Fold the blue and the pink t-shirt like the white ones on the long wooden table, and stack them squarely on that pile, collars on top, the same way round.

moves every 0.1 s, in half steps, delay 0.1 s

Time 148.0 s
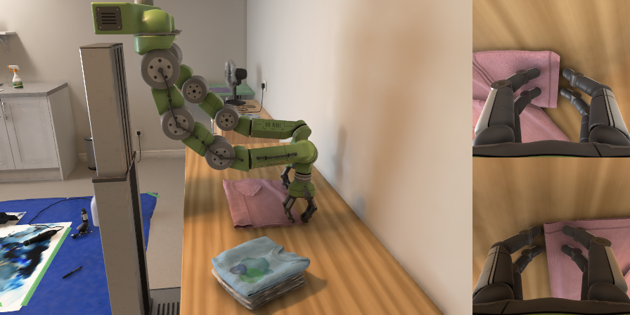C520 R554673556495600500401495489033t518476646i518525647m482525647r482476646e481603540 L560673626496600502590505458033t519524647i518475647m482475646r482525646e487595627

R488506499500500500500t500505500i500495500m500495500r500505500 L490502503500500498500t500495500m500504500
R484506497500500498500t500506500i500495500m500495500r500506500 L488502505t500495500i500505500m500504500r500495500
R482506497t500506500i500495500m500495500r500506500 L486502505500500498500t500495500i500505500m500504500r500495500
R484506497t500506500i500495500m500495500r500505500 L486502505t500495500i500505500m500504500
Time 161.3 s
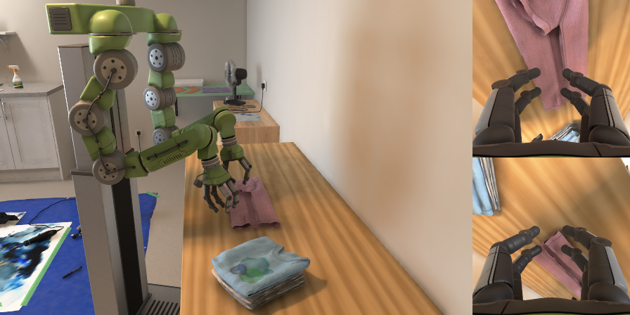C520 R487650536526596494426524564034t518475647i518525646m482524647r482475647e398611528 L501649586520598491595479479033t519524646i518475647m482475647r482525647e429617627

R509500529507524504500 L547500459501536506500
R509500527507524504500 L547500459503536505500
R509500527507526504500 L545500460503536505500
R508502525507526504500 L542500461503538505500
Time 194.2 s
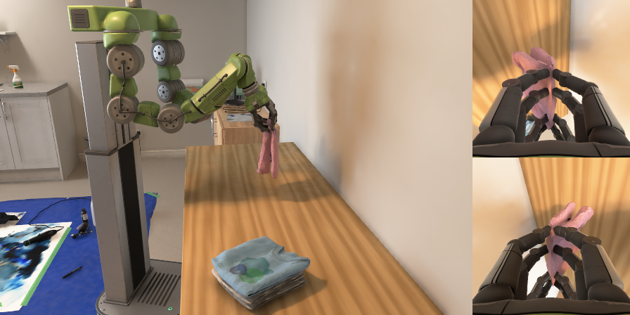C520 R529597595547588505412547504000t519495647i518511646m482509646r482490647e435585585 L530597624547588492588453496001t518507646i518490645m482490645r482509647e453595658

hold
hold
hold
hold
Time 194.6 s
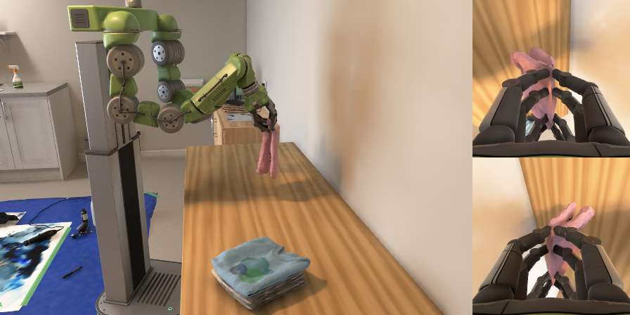C520 R529597595547588505412547504000t519495647i518511646m482509646r482490647e435585585 L530597624547588492588453496001t518507646i518490645m482490645r482509647e453595658

hold
hold
hold
B500498500
B500495502
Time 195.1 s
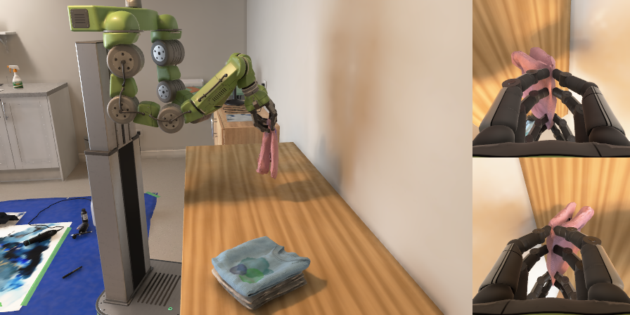C520 R529597595547588505412547504000t519495647i518511646m482509646r482490647e435585585 L530597624547588492588453496001t518507646i518490645m482490645r482509647e453595658

B499491504
B498486506
B497481508
B497476511
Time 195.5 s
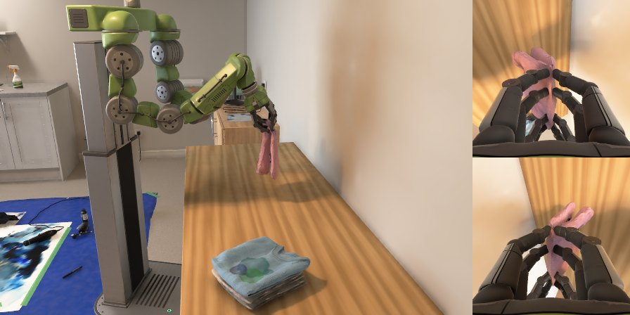C520 R528597591547588506412547502000t519495647i518511646m482509646r482490647e434585581 L528597621547588492588453498001t517507646i518490645m482490645r482509647e451595653

B496472513
B495467515
B495463516
B495459518
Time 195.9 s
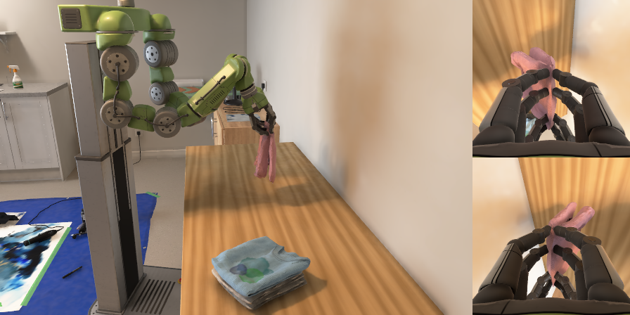C520 R526597585547588508412547499000t519495647i518511646m482509646r482490647e432585571 L525597614547588494588453501001t517507646i518490645m482490645r482509647e445595644

B495456519
B494452521
B494449522
B494445524
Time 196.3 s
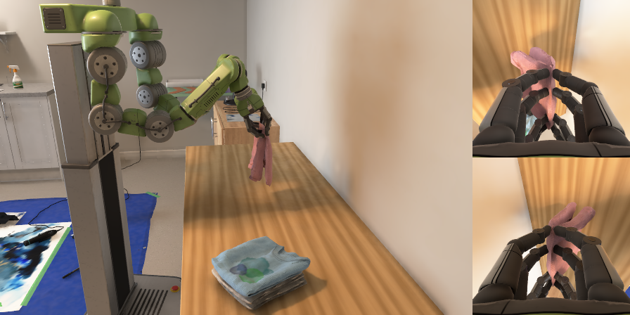C520 R522597574546588511412547493000t519495647i518511646m482509646r482490647e430585555 L519597603547588497588453506001t517507646i518490645m482490645r482509647e439595629

B495442526
B494438527
B493437528
B492434529
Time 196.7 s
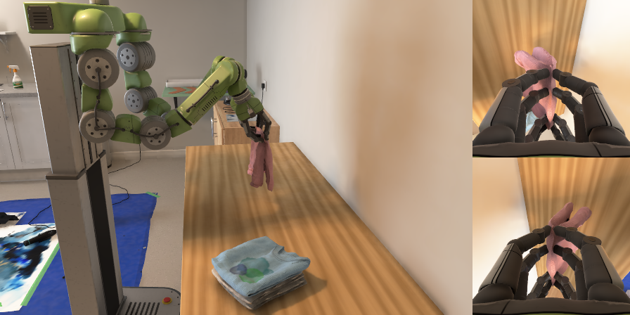C520 R519597560545588514413547487000t519495647i518511646m482509646r482490647e429585534 L515597589547588501587453513001t517507646i518490645m482490645r482509647e432595609

B492432530
B492431530
B493430531
B493429531
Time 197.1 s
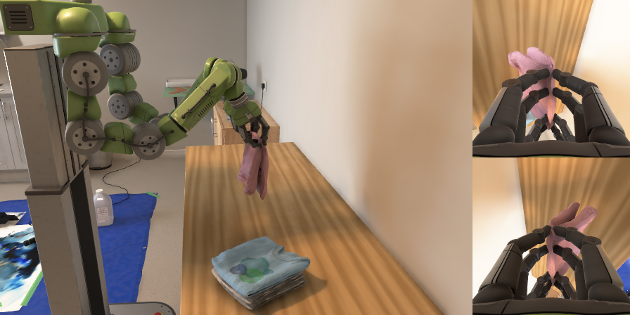C520 R516596543544588519415547478000t519495647i518511646m482509646r482490647e429585510 L508597571547588505585453522001t517507646i518490645m482490645r482509647e426595585

B492427532
B492427532
B492426533
B493427532
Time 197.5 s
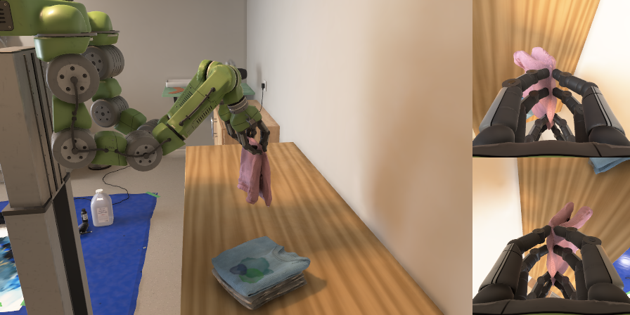C520 R515597528542588522417547471000t519495647i518511646m482509646r482490647e432585485 L506597555546588509583453529001t517507646i518490645m482490645r482509647e422595559

B493428532
B493429531
B492430531
B492431530
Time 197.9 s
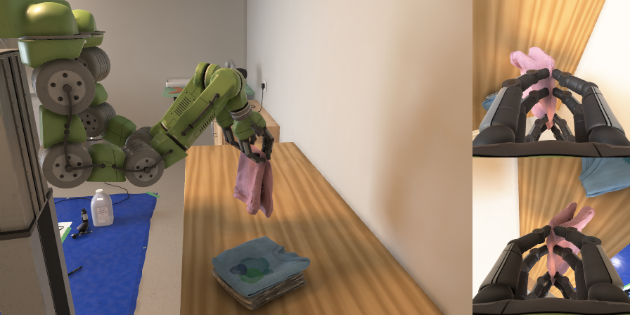C520 R516597511540588526419547464000t519495647i518511646m482509646r482490647e437585461 L504597538545588514580453536001t517507646i518490645m482490645r482509647e421595534

B492433530
B493435529
B493437528
B494440526
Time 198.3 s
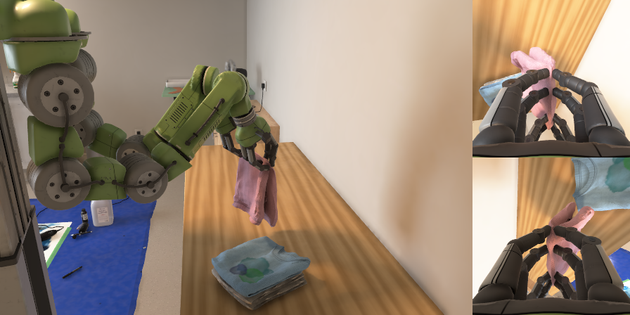C520 R518597494537588530423547456000t519495647i518511646m482509646r482490647e444585440 L504597519544588518577453543001t517507646i518491645m482490645r482509647e421595511

B494443525
B494446524
B494450522
B494454520
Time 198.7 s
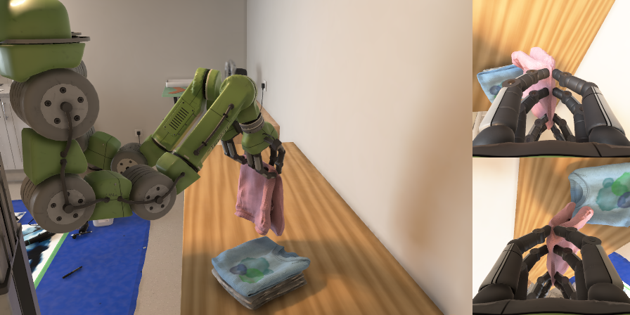C520 R521597483535588532426547452000t519495647i518511646m482509646r482490647e450585422 L505597508543588520574453548001t517507646i518491645m482490645r482509647e423595491

B494457519
B495461517
B496465516
B497469514
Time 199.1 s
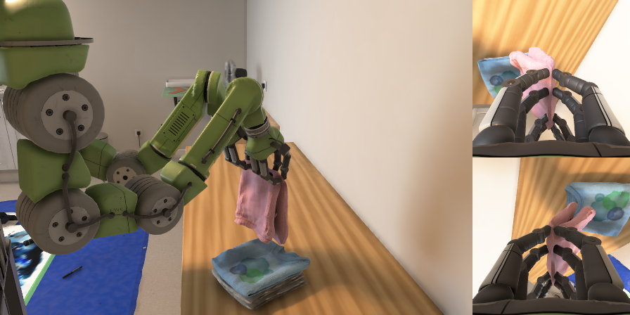C520 R523597474534588534429547448000t519495647i518511646m482509646r482490647e456585410 L506597497542588523571453552001t517507646i518491645m482490645r482509647e425595477

B497473512
B497478509
B497483507
B498488505
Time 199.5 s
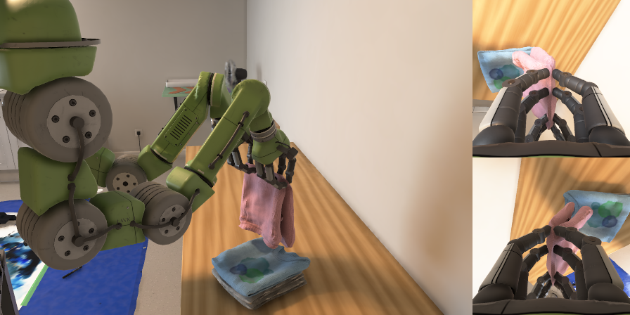C520 R525597469533588534430547446000t519495647i518511646m482509646r482490647e459585402 L507597492541588524570453554001t517507646i518491645m482490645r482509647e426595469

B499493504
hold
hold
hold
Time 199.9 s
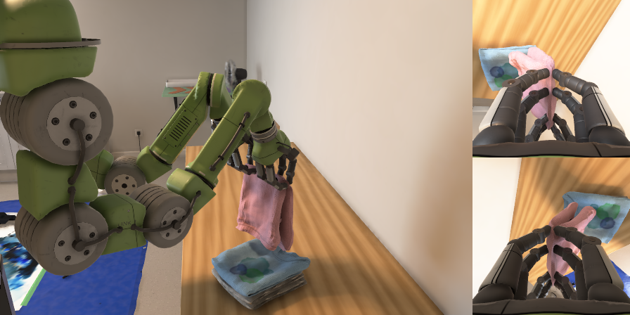C520 R525597468532588535430547446000t519495647i518511646m482509646r482490647e460585401 L507597491541588524570453554001t517507646i518491645m482490645r482509647e426595468

hold
hold
hold
hold
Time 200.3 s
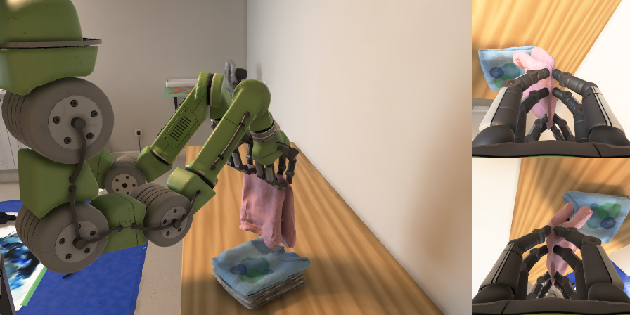C520 R525597468532588535430547446000t519495647i518511646m482509646r482490647e460585401 L507597491541588524570453554001t517507646i518491645m482490645r482509647e426595468

hold
hold
hold
hold
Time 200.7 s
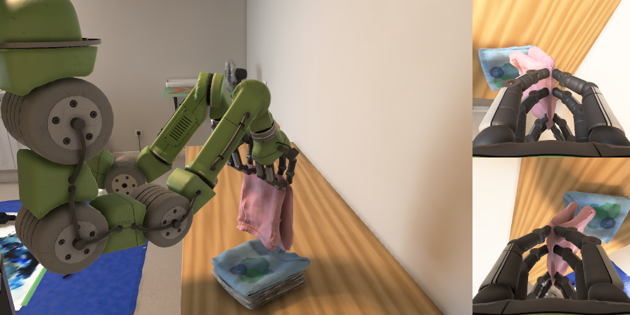C520 R525597468532588535430547446000t519495647i518511646m482509646r482490647e460585401 L507597491541588524570453554001t517507646i518491645m482490645r482509647e426595468

hold
hold
R510498503 L509498504
R521500508 L522500511
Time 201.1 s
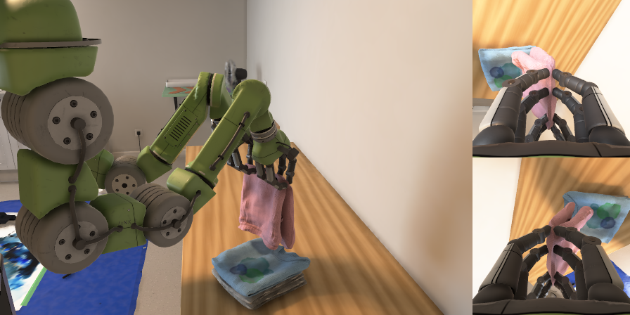C520 R526597469532588535430547446000t519495647i518511646m482509646r482490647e460585402 L507597492541588524570453554001t517507646i518491645m482490645r482509647e427595468

R529502514 L530502512
R531504515 L531504513
R529504514 L531504513
R528504511 L531504515501502498500
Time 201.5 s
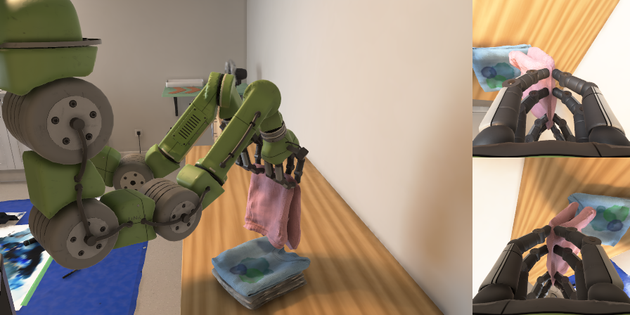C520 R533598472532588534430547445000t519495647i518511646m482509646r482490647e465584405 L515598495541588524570453554001t517507646i518491645m482490645r482509647e432594469

R530506512501502498500 L529506514
R529508514 L529508514
R529512514 L528510516498500499500
R526512515 L528512516
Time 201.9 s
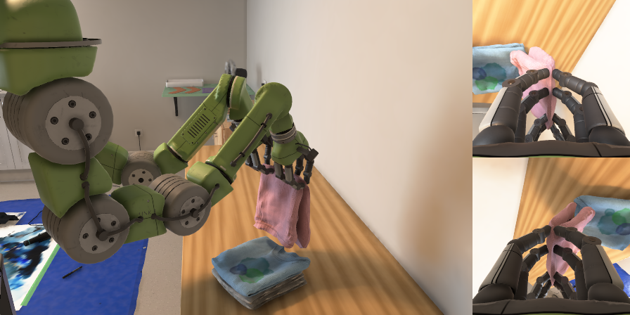C520 R539600475533588534430547446000t519495647i518511646m482509646r482490647e469583407 L522600498541588523570453554001t517507646i518491645m482490645r482509647e436593471

R526516515 L526516515
R525520517 L523520516
R523528516 L522526515
R520530514 L520530514
